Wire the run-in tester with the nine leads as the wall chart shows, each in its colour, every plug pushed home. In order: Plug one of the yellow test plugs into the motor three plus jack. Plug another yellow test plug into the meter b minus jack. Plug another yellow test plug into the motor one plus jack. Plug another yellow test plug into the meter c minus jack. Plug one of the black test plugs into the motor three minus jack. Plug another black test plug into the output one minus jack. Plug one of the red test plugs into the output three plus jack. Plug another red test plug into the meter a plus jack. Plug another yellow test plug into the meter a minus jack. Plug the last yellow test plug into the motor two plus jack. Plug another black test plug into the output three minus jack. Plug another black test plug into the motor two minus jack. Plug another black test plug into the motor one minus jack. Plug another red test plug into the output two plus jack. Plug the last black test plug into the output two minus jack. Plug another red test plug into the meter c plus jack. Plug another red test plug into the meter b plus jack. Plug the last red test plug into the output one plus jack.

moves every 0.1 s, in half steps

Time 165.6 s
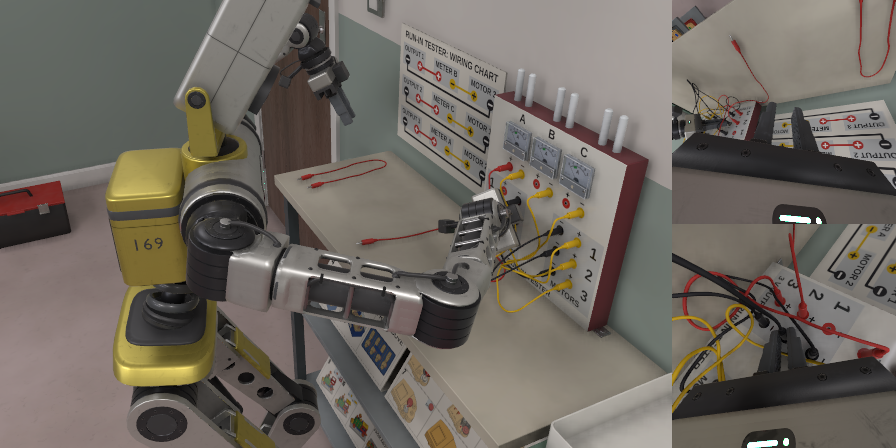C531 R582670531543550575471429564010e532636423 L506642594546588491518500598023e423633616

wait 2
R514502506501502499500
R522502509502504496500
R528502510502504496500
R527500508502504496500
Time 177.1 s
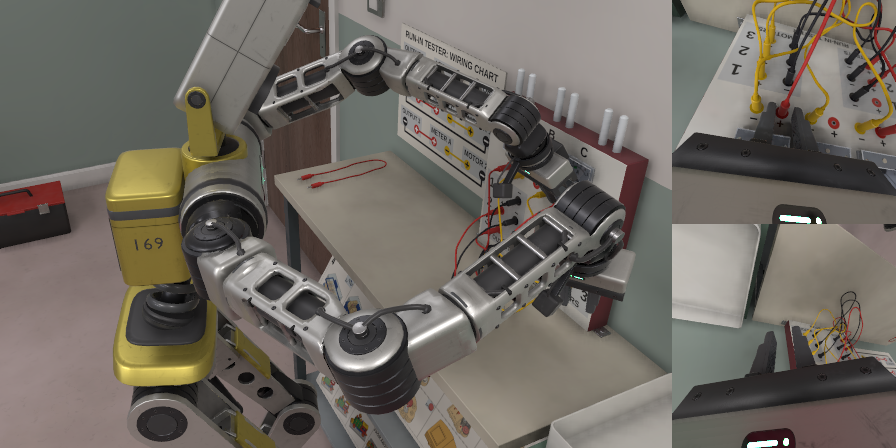C531 R581642432524588540414500551023e507617378 L597645505553581524459500591023e514593540

L479492489
L465484483499502501500
L454480483
L441482489500508500500e478456529
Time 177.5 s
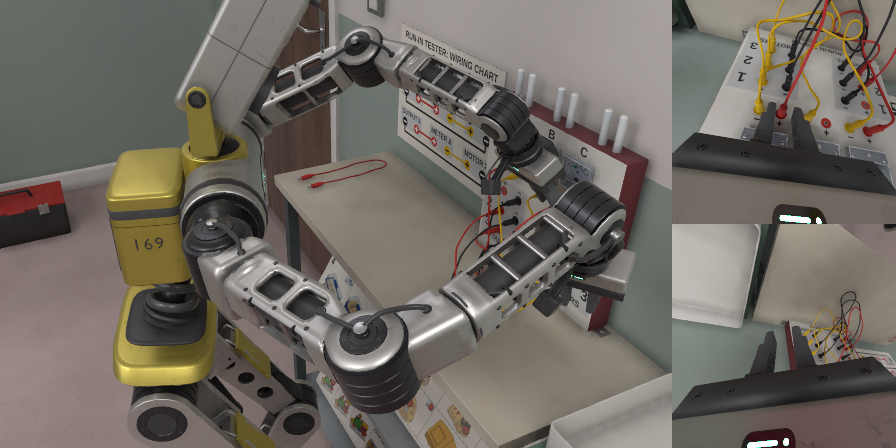C531 R581642432523588540414500551023e507617378 L590642502553582522460501592023e512589542

L426486503500516500500e470448553
L418494529500530503500e464452591
L414500552500544503500e456464623
L411502569500552503500e445480641
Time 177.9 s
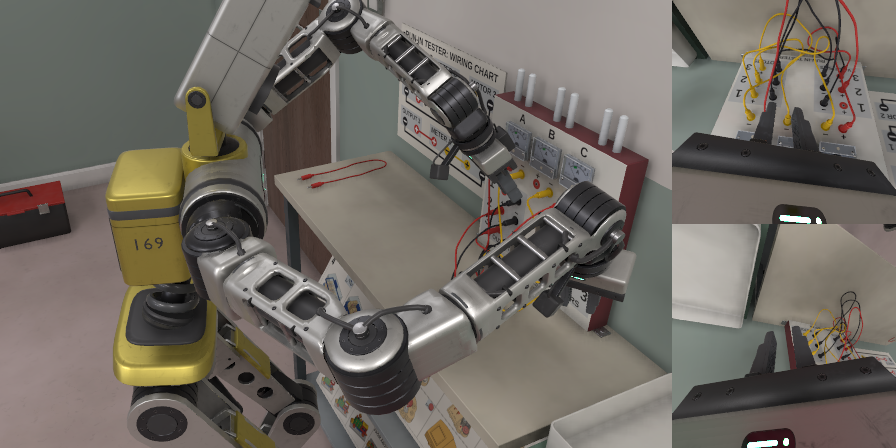C531 R581642432523588541414500550023e507617378 L572640507556582510481501598023e503578560

L408504574500556503500e435500650
L409508579500558503500e426522650
L413514580500558503500e418546644
L422522586500558503500e410570635
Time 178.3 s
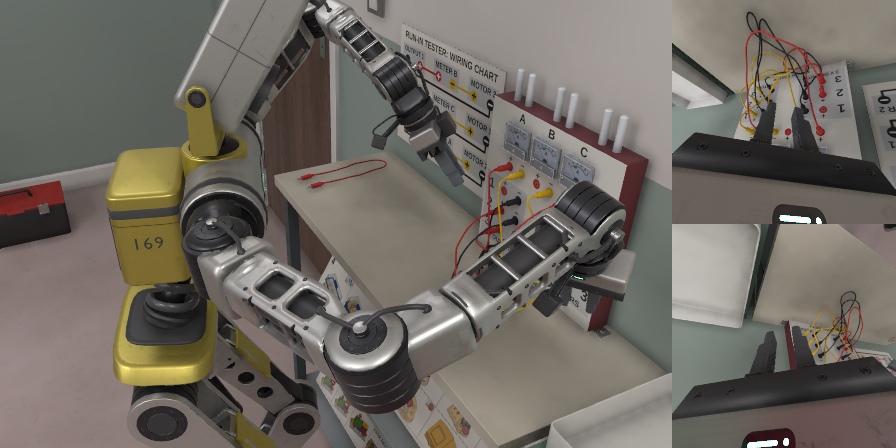C531 R581642432523588541414500550023e507617378 L552642524554583486524501597023e486583593

L429532591501558504500e402588621
L435542595503560503500e398600599
L440546597501560501503
L440546597501560501500
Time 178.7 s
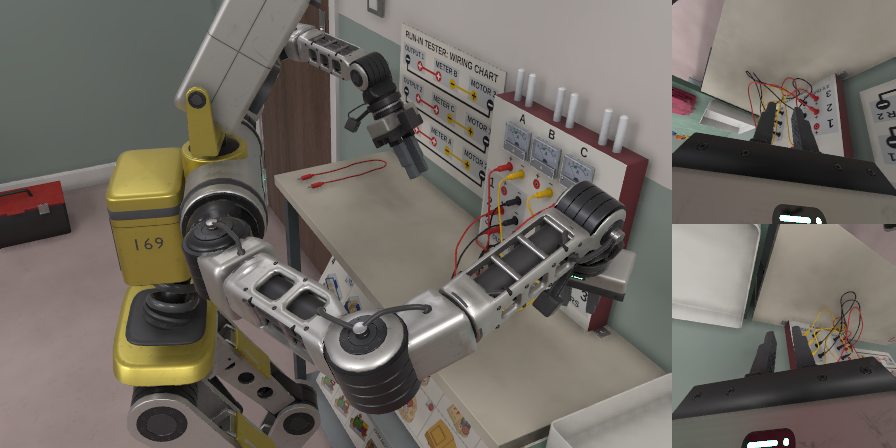C531 R581642432523588540414500550023e507617378 L537650544542583464564501577025e463604615

L440546597503560503500
L440546597503560503500
L440546597503560503500
L441546598503560500500
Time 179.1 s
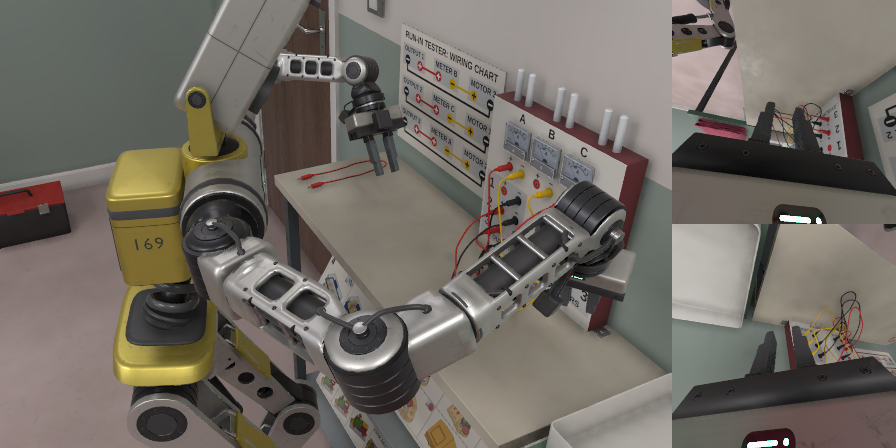C531 R581642432523588540414500551023e507617378 L523659564522584451591501541026e445621620

L439546600503560500500
L438546598503560503500
L438546598503562503500
L438546598503562500500
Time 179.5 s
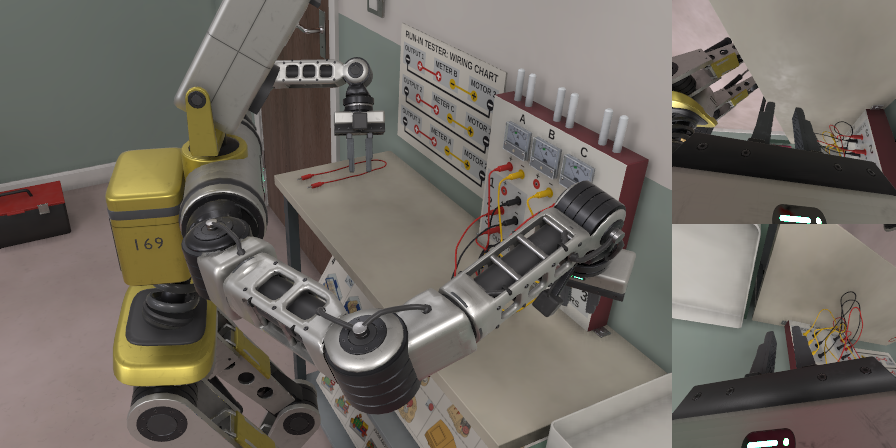C531 R581642432524588540414500551023e507617378 L510669585498585447600500496026e439625620

L439546600503560500500
L439546600503560500500
L438546598503560500503
L438544595503558500500
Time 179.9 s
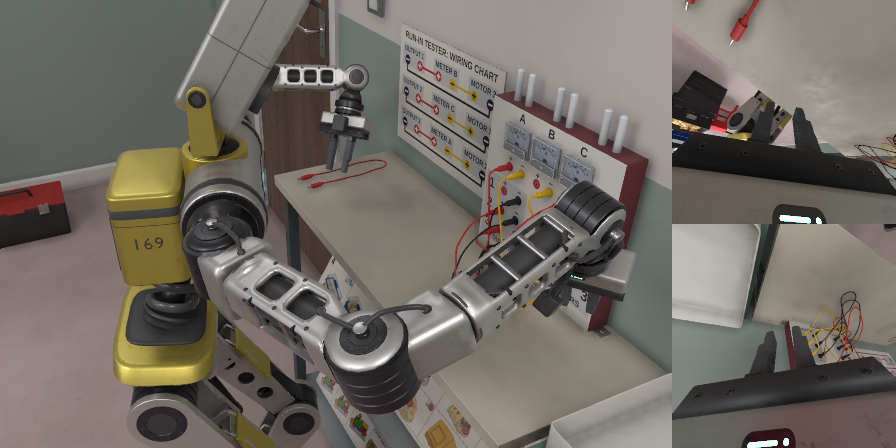C531 R581642432524588540414500551023e507617378 L496679606476586454588499453029e438626620

L443540588503554500500
L456530568503542500500
L470520547501528501500
L483512526501516501500
